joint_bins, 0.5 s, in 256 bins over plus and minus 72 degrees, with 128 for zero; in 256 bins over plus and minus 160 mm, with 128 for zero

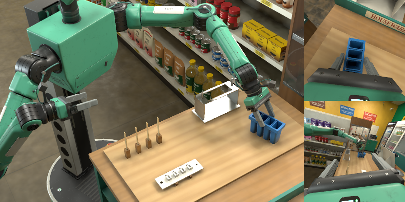R joints 10 51 28 132 -59 65 -47, 425 -282 376, 39 92 -7, 86 -34 38, 110. L joints 93 33 -105 67 -103 48 37, 855 257 104, 57 -6 -82, -10 -99 0, 64. Torso joints 638. Base. Camera 1349 -999 1316, -51 57 -64, 78 63 -5

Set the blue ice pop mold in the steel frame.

128 128 128 128 128 128 128 255 128 130 131 127 135 127 112 124 128 128 128 128
